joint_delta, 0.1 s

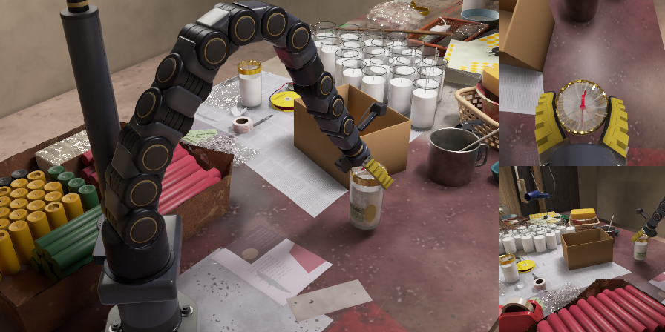R joints -31 14 -2 28 -13 -2 15, 431 268 143, 47 29 -83, 53 -85 0, 67. Camera 172 -699 795, 1 84 -54, 100 -5 -5

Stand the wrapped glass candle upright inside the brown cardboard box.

R499499501500500501500490
